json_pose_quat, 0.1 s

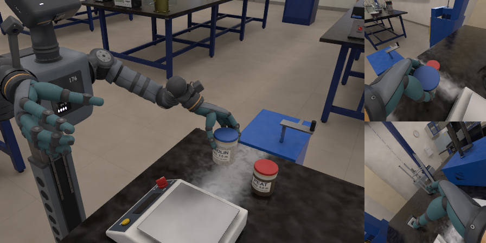R 530 -250 1359, 88 43 -21, 46 -88 9, 96, tips 15 -12 123, 21 106 124, 4 106 125, -13 107 122, -28 104 102. L 580 191 1077, 50 -28 -82, -50 -87 0, 67, tips 15 -7 124, 21 -88 126, 4 -89 125, -13 -84 122, -27 -85 109. Camera 889 -500 1594, -48 71 -52, 83 56 0
{"right": {"position": [0.530, -0.250, 1.359], "rotation": [0.114, -0.747, -0.211, -0.620], "gripper": 0.096, "thumb": [0.015, -0.012, 0.123], "index": [0.021, 0.106, 0.124], "middle": [0.004, 0.106, 0.125], "ring": [-0.013, 0.107, 0.122], "little": [-0.028, 0.104, 0.102]}, "left": {"position": [0.580, 0.191, 1.077], "rotation": [0.076, 0.922, -0.245, 0.289], "gripper": 0.067, "thumb": [0.015, -0.007, 0.124], "index": [0.021, -0.088, 0.126], "middle": [0.004, -0.089, 0.125], "ring": [-0.013, -0.084, 0.122], "little": [-0.027, -0.085, 0.109]}}

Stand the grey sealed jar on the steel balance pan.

{"right": {"rotation": [0.115, -0.747, -0.212, -0.620]}, "left": {"position": [0.586, 0.136, 1.083], "rotation": [0.084, 0.916, -0.265, 0.288], "gripper": 0.052, "thumb": [0.016, -0.024, 0.123], "index": [0.020, -0.078, 0.126], "middle": [0.004, -0.083, 0.125], "ring": [-0.013, -0.081, 0.122]}}
